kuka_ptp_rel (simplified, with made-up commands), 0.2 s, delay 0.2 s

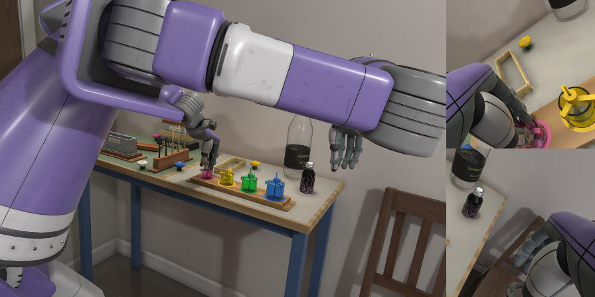R joints 105 36 -82 101 -126 64 -136, 574 -46 173, 0 0 -100, 90 43 0, 23, tips 15 28 125, 21 66 126, 4 66 125, -13 66 122. L joints 62 76 -65 128 22 -76 97, 416 328 58, 0 0 -100, -84 -55 0, 7, tips 15 -35 125, 22 -55 126, 4 -58 125, -13 -50 122. Torso joints 392. Base. Camera -51 -615 418, 46 84 -27, 88 -46 7

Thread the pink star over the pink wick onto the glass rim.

R: GRIP(23.1)
L: PTP_REL {A1 -0.02, A2 -0.05, A3 -0.01, A4 -0.09, A5 -0.03, A6 0.05, A7 -0.01}
L: GRIP(9.6)
L: SET_thumb({thumb_x -0.1, thumb_y 3.5, thumb_z 0.5})
L: SET_index({index_x 0.3, index_y -3.0, index_z 0.5})
L: SET_middle({middle_x -0.1, middle_y -3.7, middle_z 0.8})
L: SET_ring({ring_x 0.0, ring_y -2.0, ring_z 0.0})
